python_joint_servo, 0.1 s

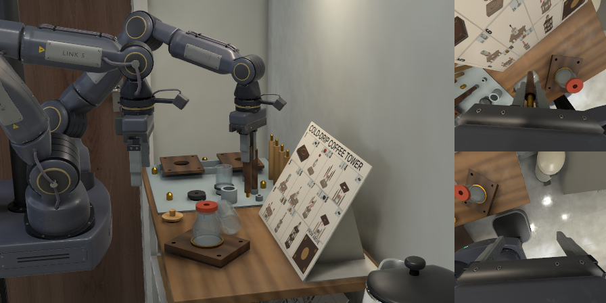R joints -2 -22 -10 119 -24 80 7, 241 -335 293, 0 0 -100, -20 -98 0, 110. L joints -29 51 3 65 -20 75 -5, 532 -31 214, 0 0 -100, -68 -73 0, 18. Torso joints 505. Base. Camera 172 -1631 712, 18 94 -28, 98 -19 -1
right.servo_j([-0.026, -0.385, -0.176, 2.083, -0.417, 1.402, 0.129])
right.gripper.move(0.110)
left.servo_j([-0.499, 0.896, 0.048, 1.134, -0.346, 1.308, -0.092])
left.gripper.move(0.018)
torso.move(0.505)
base.move(0.000, 0.000, 0.000)

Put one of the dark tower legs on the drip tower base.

left.servo_j([-0.580, 0.956, 0.057, 1.105, -0.341, 1.303, -0.014])
left.gripper.move(0.009)
